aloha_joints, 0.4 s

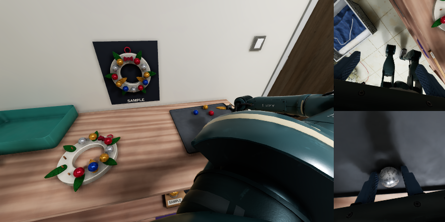R joints 78 125 -107 98 -86 63 1, 117 -638 18, 0 0 -100, -49 -87 0, 46. L joints 140 49 -109 110 -53 98 -121, 362 206 346, 0 0 -100, 0 -100 0, 110. Torso joints 340. Base. Head -50 35. Camera 86 -68 505, 53 -63 -57, -77 -64 0
[2.446, 0.852, -1.897, 1.922, -0.928, 1.718, -2.117, 1.00, 1.357, 2.177, -1.862, 1.717, -1.509, 1.093, 0.013, 0.42, 0.340, 0.000, 0.000, 0.000, -0.874, 0.612]

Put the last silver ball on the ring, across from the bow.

[2.446, 0.852, -1.897, 1.922, -0.928, 1.718, -2.117, 1.00, 1.356, 2.180, -1.863, 1.721, -1.510, 1.092, 0.014, 0.24, 0.340, 0.000, 0.000, 0.000, -0.874, 0.612]
